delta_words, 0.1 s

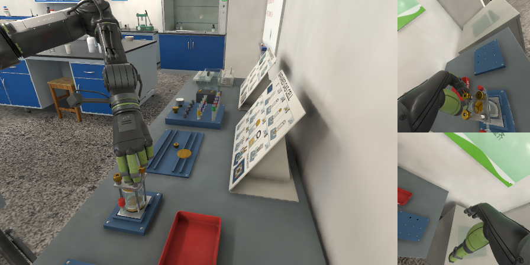R -298 44 41, 0 100 0, 90 0 -44, 96, tips 15 -12 123, 21 106 124, 4 106 125, -13 107 122, -28 104 102. L -141 331 404, 12 99 -5, -27 8 96, 11, tips 15 -34 124, 24 -60 125, 6 -59 125, -10 -43 56, -22 -42 51. Base. Camera 467, 1 48 88, 100 -1 0

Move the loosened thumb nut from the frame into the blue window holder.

R right 0 tipaway 0 L left 1 ccw 10 close 11t500490497i499506498m500505498r500500500l500500500 B500500500
